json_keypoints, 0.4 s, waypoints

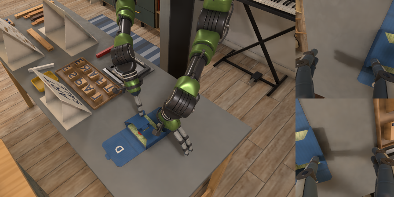R 415 6 52, -6 -10 -99, -49 -87 12, 126, tips 0 -74 146, 12 74 147, -12 73 147. L 513 253 57, 6 22 -97, -22 -95 -23, 126, tips 0 75 145, 12 -74 147, -12 -74 147. Base. Camera 970 445 845, -56 -37 -74, -51 86 -3
{"right": {"points": [421.8, 17.9, 170.7, 450.2, 69.1, 43.0, 379.2, -57.5, 60.0], "thumb": [0.0, -74.5, 146.1], "index": [11.5, 73.8, 146.5], "middle": [-11.5, 73.4, 147.1]}, "left": {"points": [506.2, 225.8, 173.5, 496.9, 183.4, 39.9, 529.2, 321.8, 73.6], "thumb": [0.0, 74.7, 145.4], "index": [11.5, -73.5, 146.5], "middle": [-11.5, -74.1, 146.5]}, "base": [0.0, 0.0, 0.000]}

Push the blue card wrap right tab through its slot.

{"right": {"points": [425.6, 26.0, 171.7, 453.7, 76.8, 43.7, 382.8, -49.7, 61.3], "thumb": [0.0, -75.0, 146.1], "index": [11.5, 73.7, 146.4], "middle": [-11.5, 73.6, 147.0]}, "left": {"points": [506.0, 225.1, 172.8, 496.9, 184.0, 38.8, 529.2, 322.1, 73.9], "thumb": [0.0, 75.2, 145.8], "index": [11.5, -74.2, 146.7]}, "base": [0.7, 0.1, 0.001]}
